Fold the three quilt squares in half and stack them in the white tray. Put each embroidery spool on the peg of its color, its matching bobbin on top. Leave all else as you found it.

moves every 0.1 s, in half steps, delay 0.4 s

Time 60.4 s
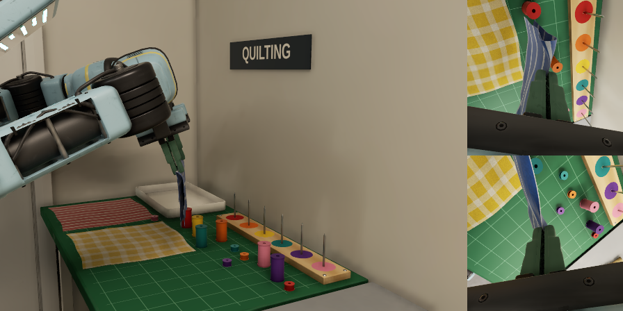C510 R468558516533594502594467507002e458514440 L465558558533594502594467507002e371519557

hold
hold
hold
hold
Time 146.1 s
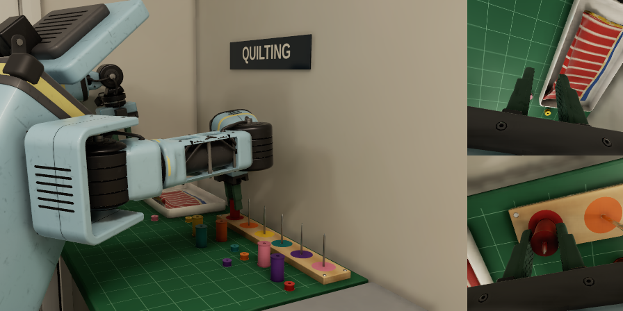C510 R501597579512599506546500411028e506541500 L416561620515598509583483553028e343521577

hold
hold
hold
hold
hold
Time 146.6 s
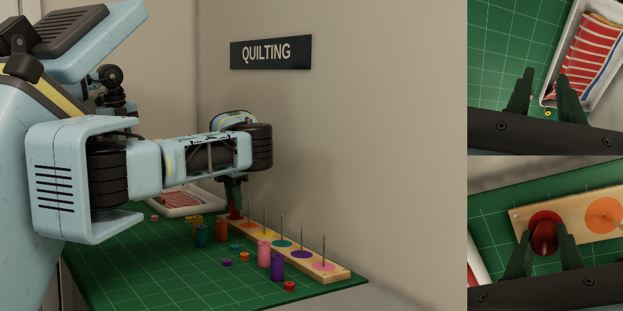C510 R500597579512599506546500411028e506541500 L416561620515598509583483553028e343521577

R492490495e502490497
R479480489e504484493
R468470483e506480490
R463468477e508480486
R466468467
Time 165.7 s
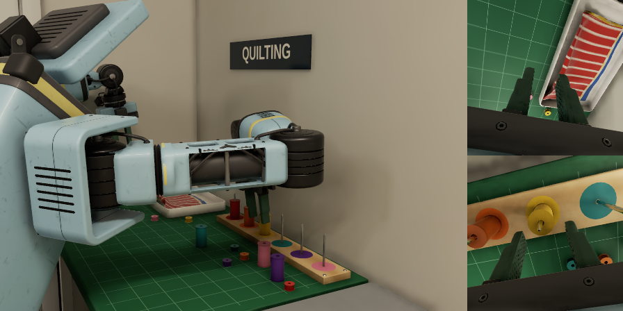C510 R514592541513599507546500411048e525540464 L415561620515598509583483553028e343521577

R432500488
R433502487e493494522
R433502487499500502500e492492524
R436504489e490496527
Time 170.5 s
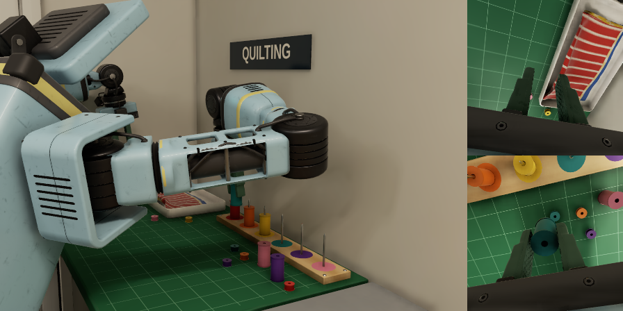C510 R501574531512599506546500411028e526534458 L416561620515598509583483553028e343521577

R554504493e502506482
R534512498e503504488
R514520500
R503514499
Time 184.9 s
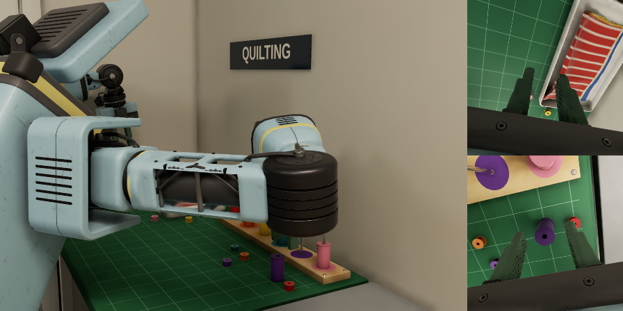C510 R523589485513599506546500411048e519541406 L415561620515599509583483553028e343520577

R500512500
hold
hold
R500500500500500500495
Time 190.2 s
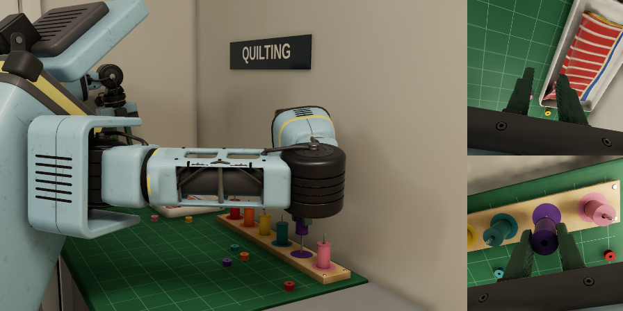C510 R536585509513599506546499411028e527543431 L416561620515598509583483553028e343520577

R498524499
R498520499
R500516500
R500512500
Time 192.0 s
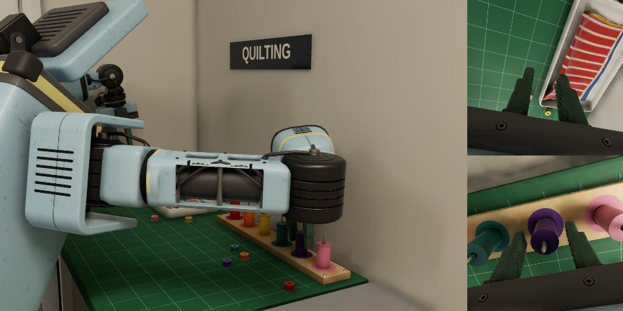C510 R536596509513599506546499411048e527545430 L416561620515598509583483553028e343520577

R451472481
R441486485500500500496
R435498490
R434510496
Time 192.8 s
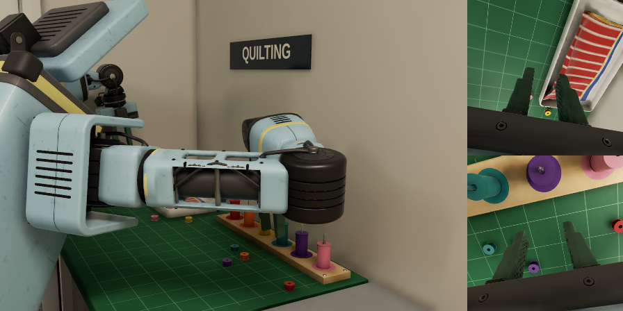C510 R520588504513599506546500411044e526543426 L415561620515599509583483553028e343520577

R440530498
R454540498499500502495
R472546499
R491546499
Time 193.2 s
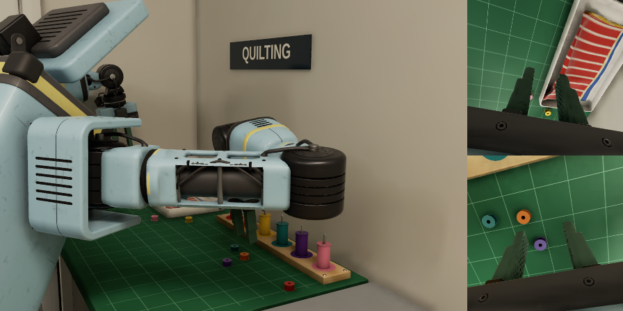C510 R503592504513599507546500411044e527543430 L415561620514599509583483553028e343521577

R498536499
R500520500
R500512500
R500510500
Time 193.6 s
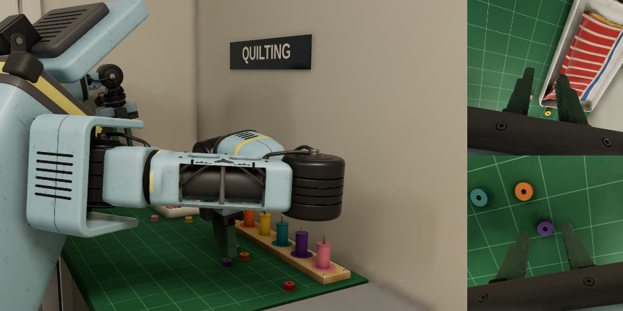C510 R495601504513599506546500411039e527546435 L416561620515598509583483553028e343520577

hold
hold
R500500500500500500495
hold
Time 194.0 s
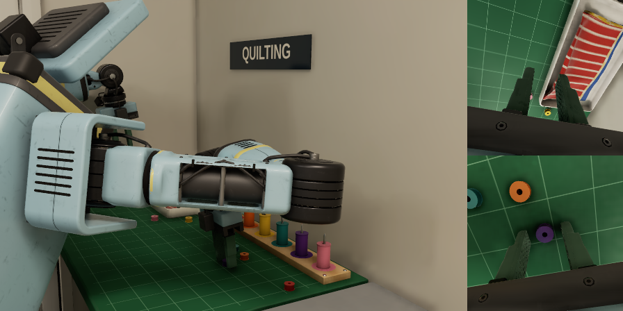C510 R495605504512599506546500411039e527548435 L416561620515598509583483553028e343520577

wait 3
R500500500500500500495
R500500500500500500495
R500500500500500500495
R500500500500500500495
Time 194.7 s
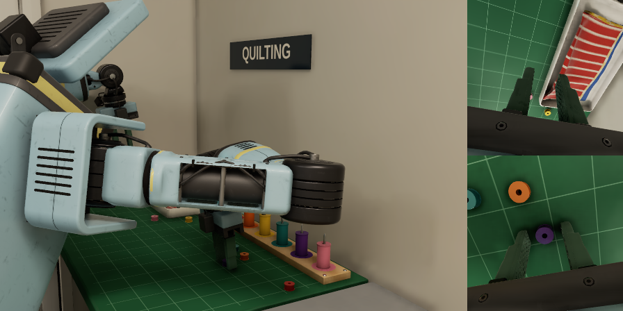C510 R495606504512599506546500411036e527548435 L416561620515598509583483553028e343520577

R500500500500500500495
R500500500500500500495
R500500500500500500495
hold
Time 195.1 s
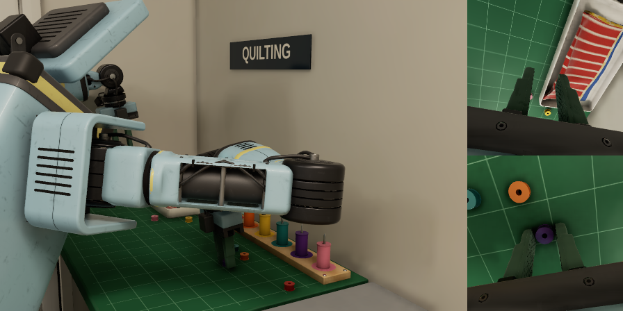C510 R495606504512599506546500411026e527548435 L416561620515598509583483553028e343520577

hold
R500500500500500500495
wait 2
R500484500
R500468500
R500452500
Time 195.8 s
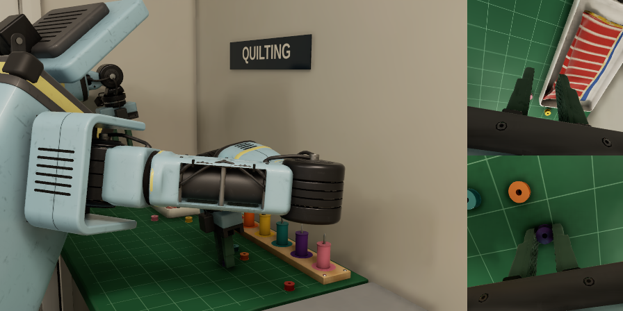C510 R495606504512599506546500411019e527548435 L416561620515598509583483553028e343520577

R502440501
R502432501
R506430501
R520434503
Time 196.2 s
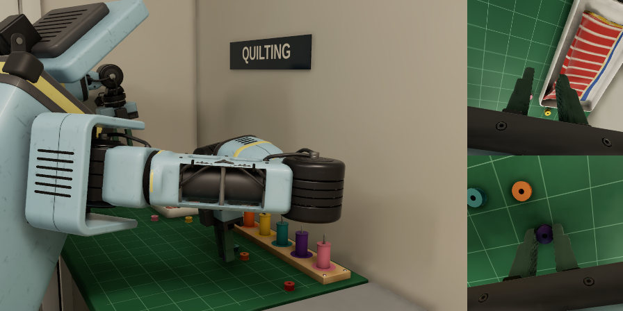C510 R495601504512599506546500411019e527547435 L416561620515598509583483553028e343520577

R535444505
R551462508500500500500
R562478510
R569490510
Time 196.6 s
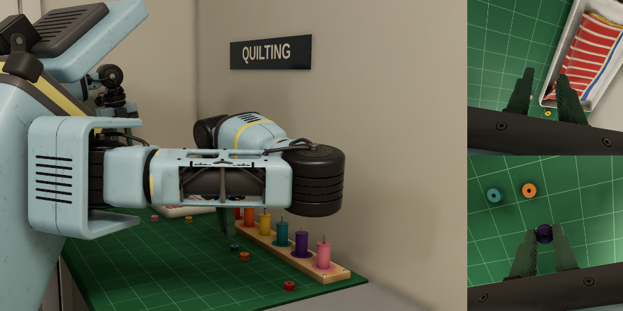C510 R496588504513599506546500411019e527544435 L416561620515598509583483553028e343520577

R572498509
R572500509
R571500511e501492491
R571500511e499494494
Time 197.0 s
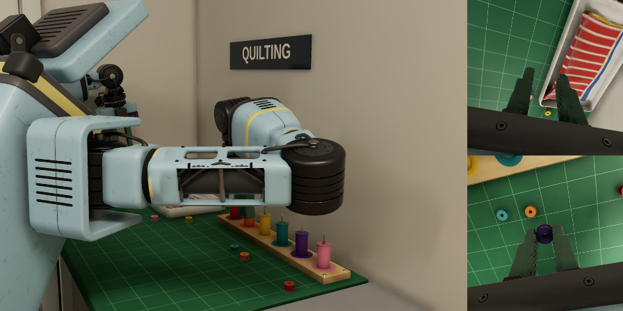C510 R506579505512599506546500411019e527542433 L416561620515598509583483553028e343520577

R569500510
R560504509
R548504506
R528512504501500498500
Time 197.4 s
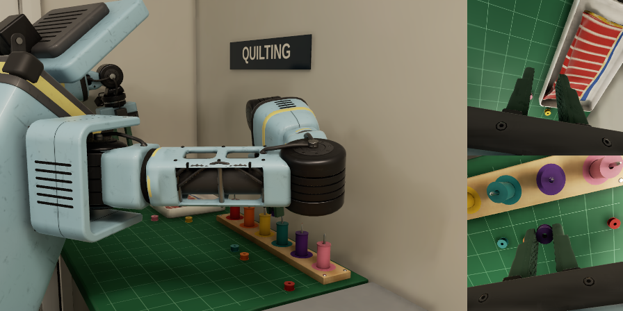C510 R523579507512599506546500411019e527541430 L416561620515598509583483553028e343520577

R511518502
R503514499
hold
hold
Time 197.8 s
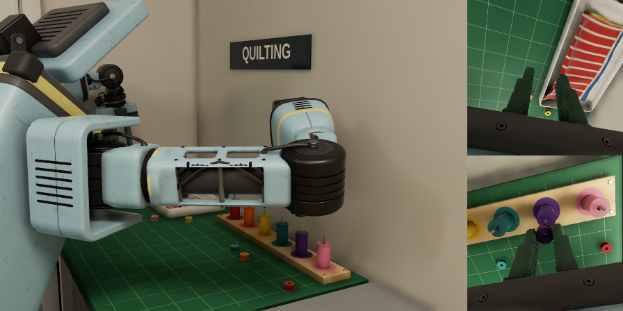C510 R535580509512599506546500411019e527542431 L416561620514598509583483553028e343520577

hold
R500502500
R500506500
R500508500
R500506500
R500506500
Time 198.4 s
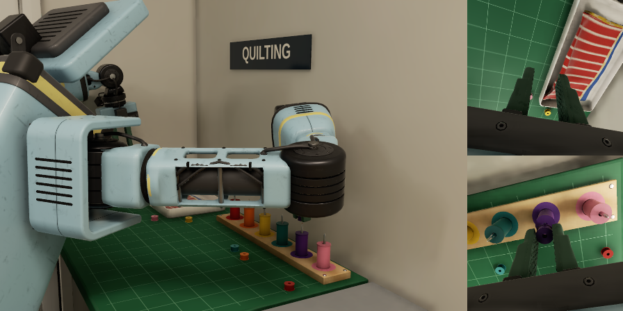C510 R536582509513599506546500411019e527542431 L415561620515598509583483553028e343520577

R500508500
R500512500
R500512500
R499512502
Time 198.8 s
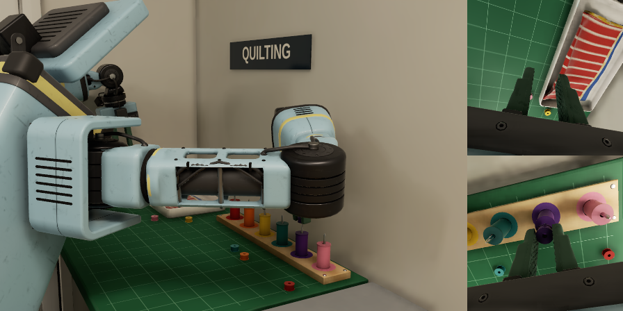C510 R536583509513599506546500411019e527542430 L416561620515598509583483553028e343520577

R500512500
R498512499
R500510500
R500510500
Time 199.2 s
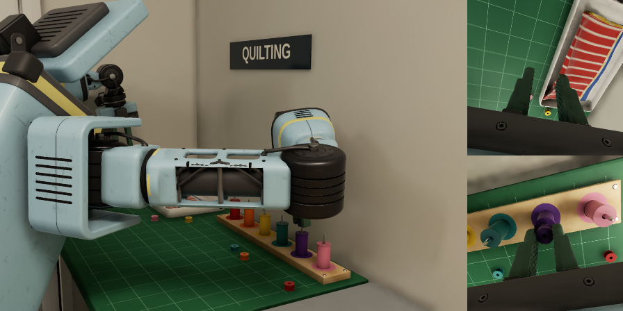C510 R536586509513599506546500411019e527543430 L416561620515598509583483553028e343520577

R500508500
hold
hold
hold
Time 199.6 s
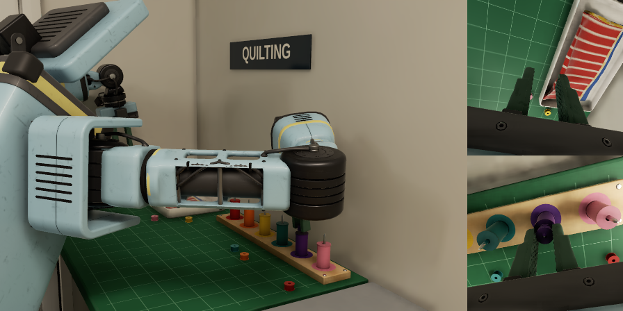C510 R536588509513599506546500411019e527543430 L416561620515598509583483553028e343520577

R500500500500500500519
hold
hold
hold
hold
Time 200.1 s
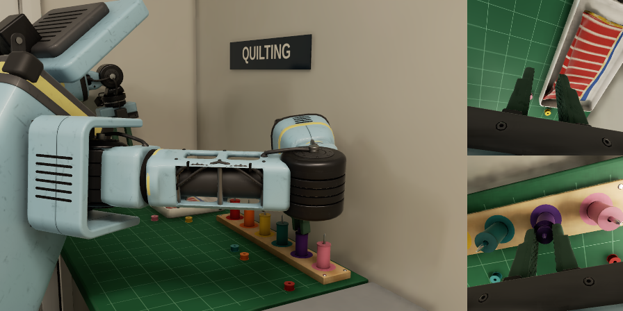C510 R536589509513599506546500411019e527544430 L416561620515598509583483553028e343520577

hold
R488496493
R472492485
R459488475
R456488465
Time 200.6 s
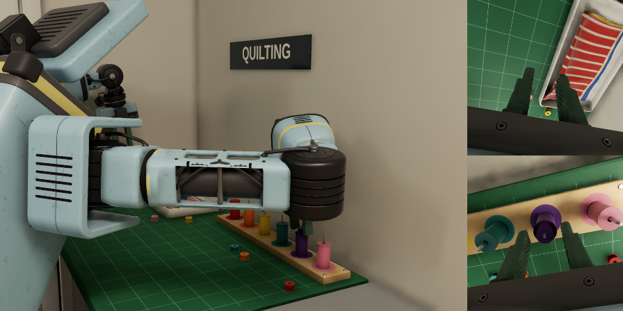C510 R536589509513599506546500411038e527544430 L416561620515598509583483553028e343520577

R468498449
R486510435
R495518429
R498518428501500503500
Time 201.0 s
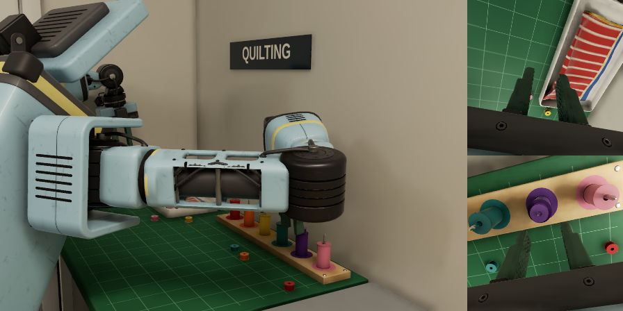C510 R529587505513599506546500411038e526543427 L416561620515599509583483553028e343520577

R498518428e468496426
R497520430e463496427
R499530438e465500436
R499540448e468496449
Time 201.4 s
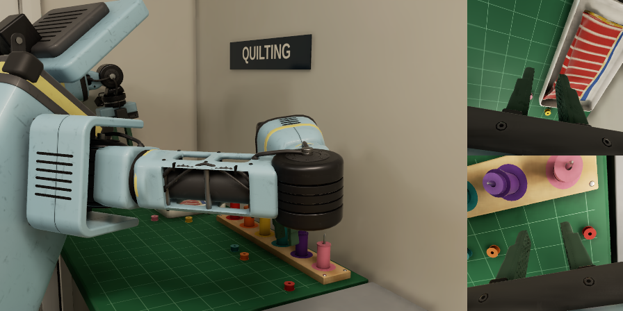C510 R526589493513599506546500411038e522542414 L416561620515598509583483553028e343520577

R500548467e480498471
R500548486e494498491
R500534500
R500524500
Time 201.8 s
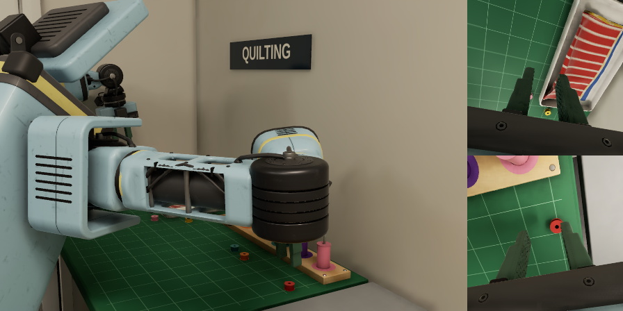C510 R525595477512599507546500411038e514541398 L415561620515598509583483553028e343520577

R500514500
R500510500
hold
hold
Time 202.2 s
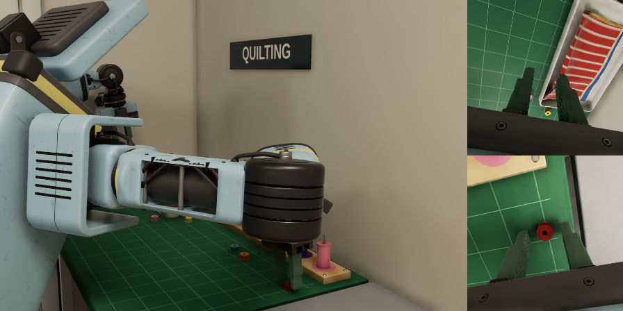C510 R525603474512599506546500411038e512540395 L416561620515598509583483553028e342520577

R500500500500500500495
hold
R500500500500500500495
R500500500500500500495
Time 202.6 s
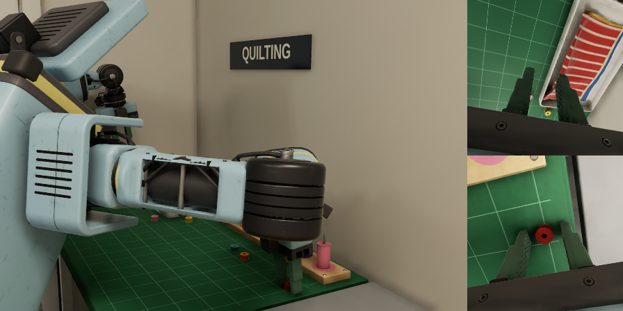C510 R525605474512599506546500411038e512540395 L416561620514599509583483553028e342520577

R500500500500500500495
R500500500500500500495
R500500500500500500495
R500500500500500500495
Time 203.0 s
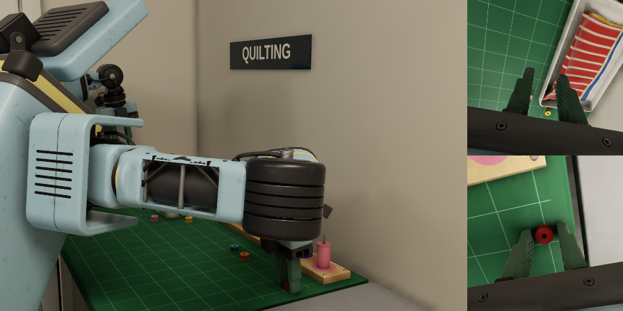C510 R525605474512599506546500411028e512540395 L416561620515598509583483553028e342520577

R500500500500500500495
hold
hold
R500500500500500500495
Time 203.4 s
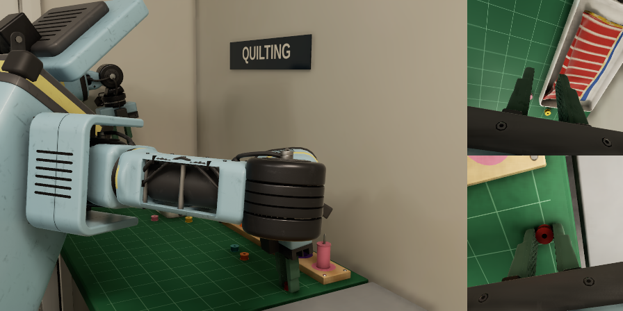C510 R525605474512599506546500411019e512540395 L416561620515598509583483553028e342520577

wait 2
R500482500
R500464500
R500446500
R499436502
R497428508
R495426516
R489436533
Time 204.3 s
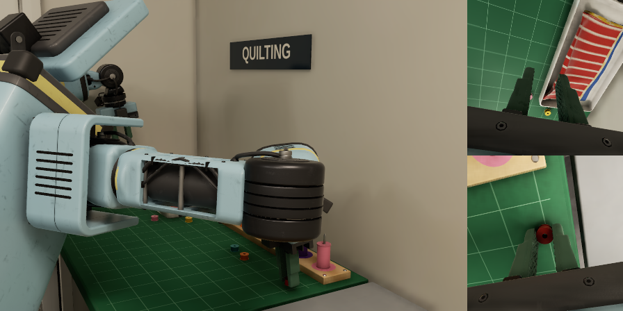C510 R525602474512599507546500411019e512540394 L416561620514599509583483553028e343520577

R484452552
R479474564
R474490571
R473498573
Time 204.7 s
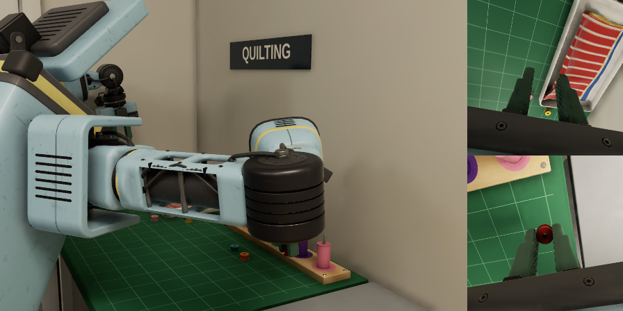C510 R524586475512599506546500411019e513540396 L416561620514598509583483553028e343520577

R475500574
R474500576
R474500576
R475500574
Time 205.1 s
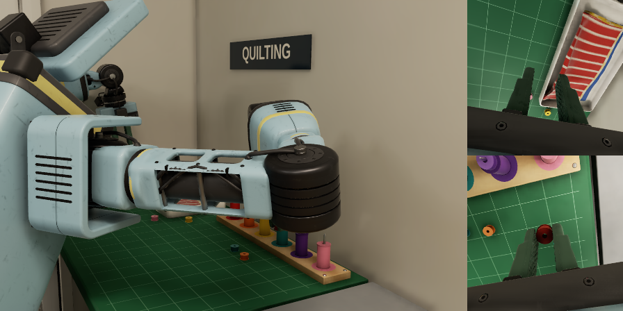C510 R520580488512599506546500411019e521540410 L416561620514599509583483553028e343520577

R475500574
R473500573499500497500e505498583
R473500573
R475498574
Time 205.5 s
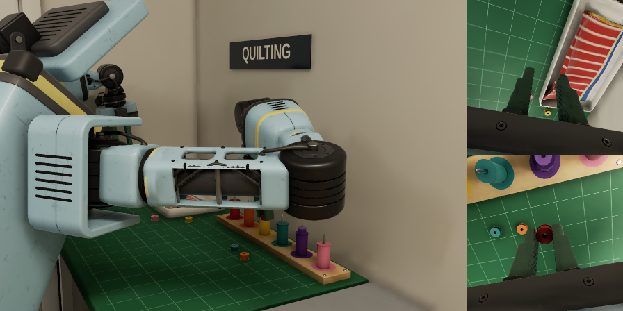C510 R516580503512599506546500411019e527542429 L416561620514599509583483553028e343520577

R475500574
R475500574
R473500573
R473500573
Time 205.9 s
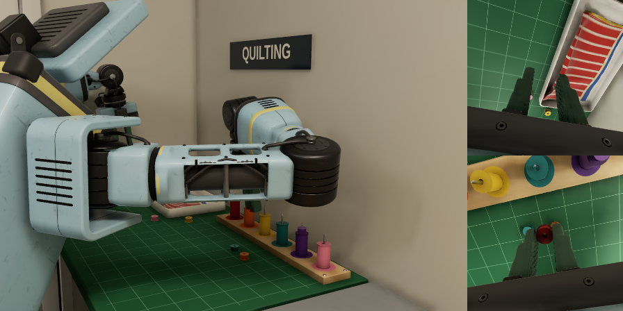C510 R509580521513599506546499411019e528542448 L416561620514599509583483553028e343520577

R475500574e475492574
R475500574
R477498575
R481498575
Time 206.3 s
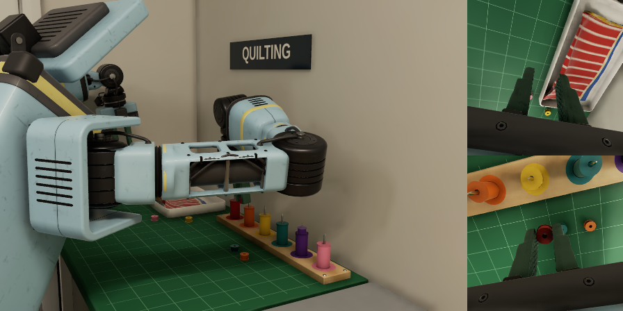C510 R504580537512599506546500411019e525543465 L416561620514599509583483553028e343520577

R487500577501500498500
R499500577
R507498575
R511498566503500499500e462486549
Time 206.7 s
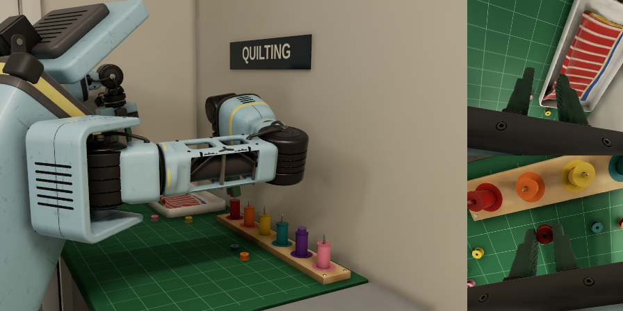C510 R499580554512599506546500411019e519542481 L416561620514598509583483553028e343521577

R511502554
R509510534
R504518517
R502514504
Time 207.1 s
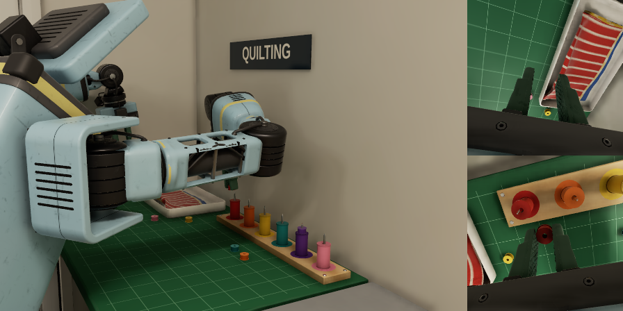C510 R498580568512599505546499411019e510541495 L415561620514598509583483553028e343521577

R500506500
hold
hold
R501502498
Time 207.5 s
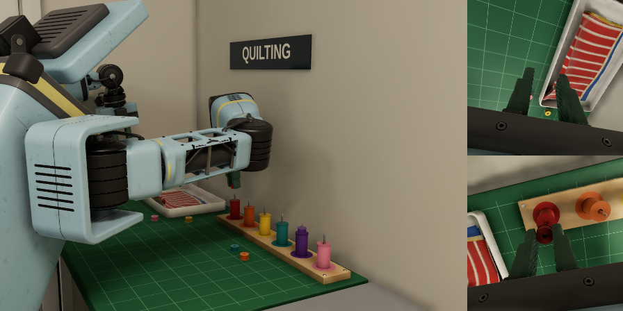C510 R500582579512599506546500411019e505540501 L416561620514599509583483553028e343521577

R501506498
R503508499
R502508501
R500508500
R500508500
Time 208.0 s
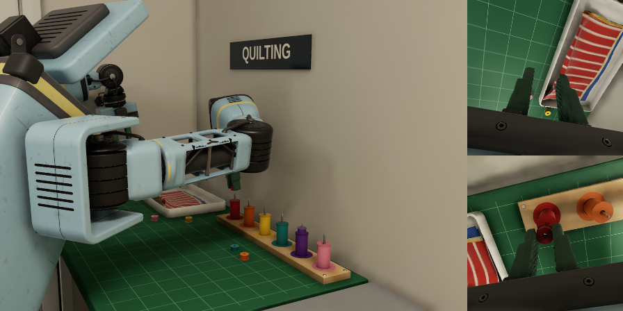C510 R500583578512599506546500411019e505541501 L416561620515598509583483553028e343521577

R500510500
R500510500
R500512500
R500512500
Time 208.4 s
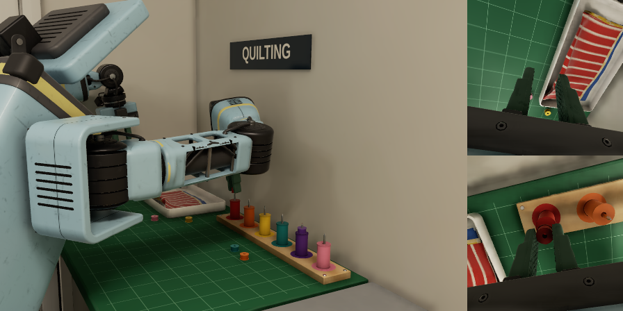C510 R500584578512599506546500411019e506542501 L416561620515598509583483553028e343521577

R500512500
R500510500
R500510500
R500508500
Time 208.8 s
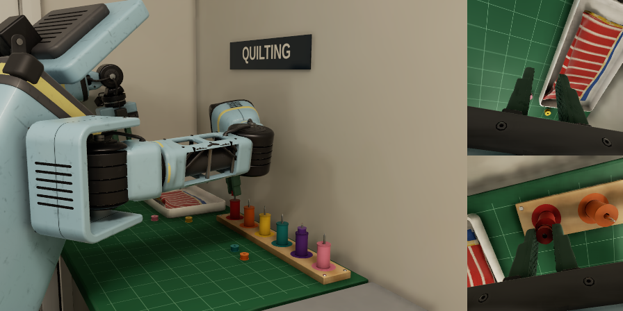C510 R500587578512599507546500411019e506543500 L416561620515598509583483553028e343521577

hold
hold
hold
R500500500500500500519
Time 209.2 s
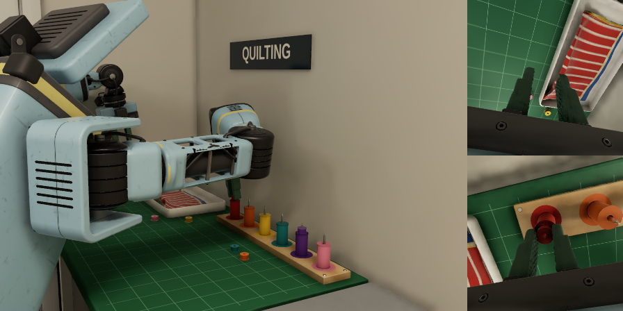C510 R500589578512599506546500411019e506544500 L416561620515598509583483553028e343521577

hold
hold
hold
hold
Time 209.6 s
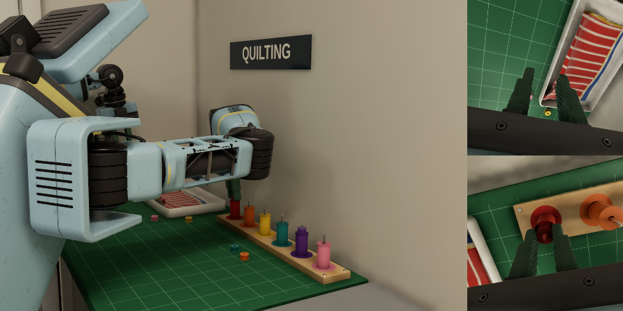C510 R500590578512599506546500411019e506544500 L416561620515598509583483553028e343521577

hold
R487496494
R473492486
R462488478
R454490479
R446500492e493496507
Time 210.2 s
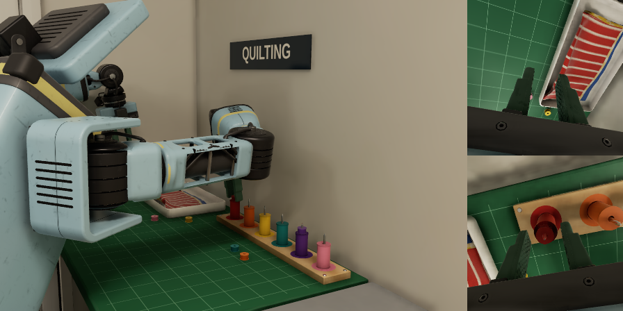C510 R500590578512599506546500411038e506544500 L416561620515598509583483553028e343521577

R439510507
R437514517
R440520521
R443520523
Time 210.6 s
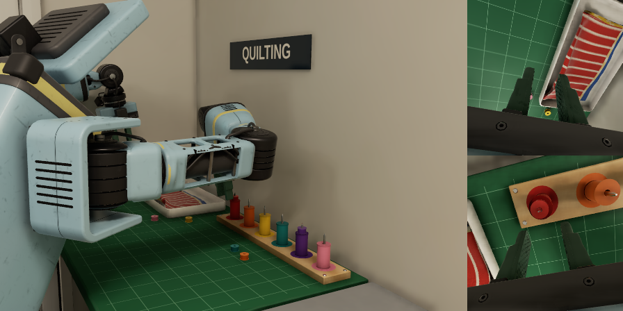C510 R493587575512599507546500411038e507544499 L416561620515598509583483553028e343521577

R444524522
R451534519
R463544514
R480548509e486518508
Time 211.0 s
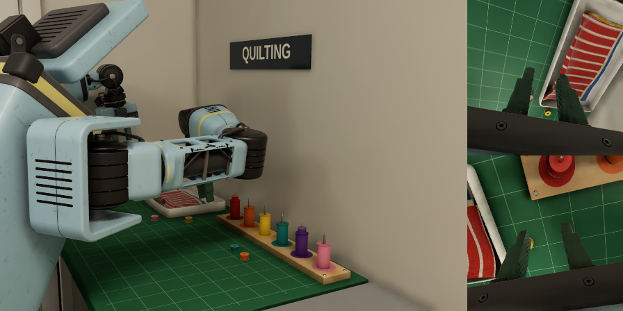C510 R480590578512599506546500411038e502545504 L415561620514599509583483553028e343521577

R493544503e494516501
R500532500e500510500
R500520500e501510498
R500510500
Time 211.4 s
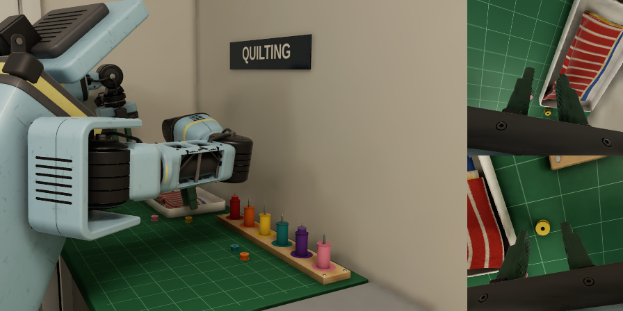C510 R469598582512599506546500411038e495549510 L415561620514599509583483553028e343521577

R500508500
R500506500
hold
R500500500500498500495
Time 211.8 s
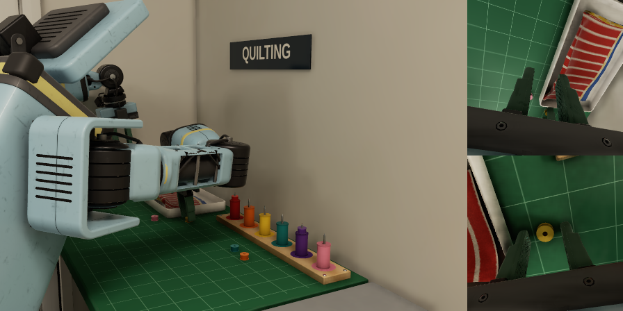C510 R468605583512599506546500411038e494552510 L416561620514599509583483553028e343521577

hold
R500500500500500500495
hold
R500500500500500500495
